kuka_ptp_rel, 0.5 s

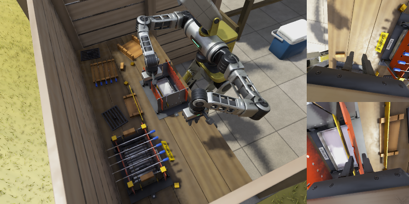R joints 101 5 -96 85 -79 86 -9, 420 48 128, 0 0 -100, 100 -3 0, 25. L joints 98 81 -76 108 -82 110 -65, 361 402 207, 0 0 -100, 100 -5 0, 24. Torso joints 327. Base. Camera 704 763 1096, -20 -52 -83, -91 42 -4

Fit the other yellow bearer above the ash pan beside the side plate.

R: PTP_REL {A1 1.84, A2 -0.01, A3 1.61, A4 -0.78, A5 1.68, A6 2.09, A7 -0.53}
R: GRIP(25.9)
